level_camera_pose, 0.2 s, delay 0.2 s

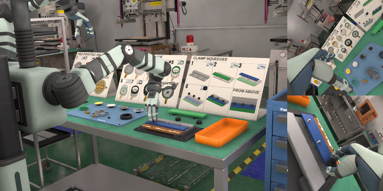R 22 449 1407, 0 100 0, -34 0 -94, 23, tips 14 22 104, 20 56 105, 5 58 106, -8 36 47. L -289 80 1608, 0 100 0, -64 0 -77, 81, tips 13 10 103, 18 -89 104, 3 -89 105, -11 -90 102. Base. Camera 1298, -1 24 97, 100 6 0
R505612602500600500466500406023t500500500i500500500m500500500r500500500 L428520652500600500436500423081t500500500i500500500m500500500r500500500 B500500500

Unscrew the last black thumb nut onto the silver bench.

R505612601500600500409500458035t499494500i499507500m500505500r500499506
